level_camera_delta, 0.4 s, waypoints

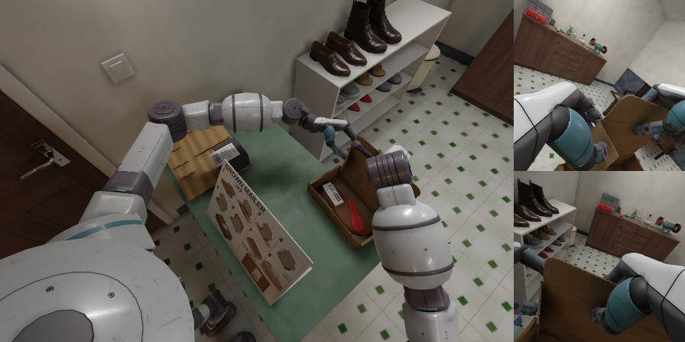R 346 716 412, -6 98 21, 85 -6 52, 0, tips 23 47 152, 32 65 154, 6 65 154. L 274 744 499, 38 41 -83, -91 -1 -42, 25, tips 21 -39 150, 30 -83 153, 6 -86 153. Base. Camera 1735, -6 86 51, 100 7 0

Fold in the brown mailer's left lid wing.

R500509500499500500500t502523491i498485493m500492496 L510499491500494500479t502488498i500512499m500508500 B500500500
